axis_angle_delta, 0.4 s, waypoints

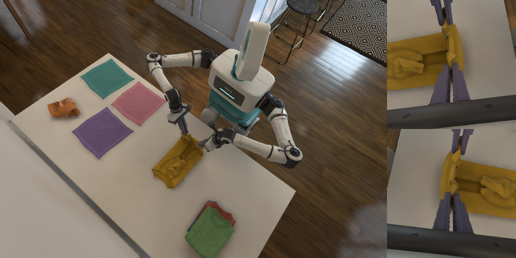R 423 -49 927, 3 46 -89, 99 8 7, 6. L 415 67 928, 10 -44 -89, -99 -8 -7, 6. Base. Camera 921 332 2128, -40 -26 -88, -67 73 9

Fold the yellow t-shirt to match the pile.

right position: 0.0 0.0 0.0; rotation: -0.14 0.94 0.31 0.3; gripper: 0.7
left position: 0.0 0.0 -0.1; rotation: 0.01 0.93 -0.38 0.2
base: 6.3 0.0 0.0
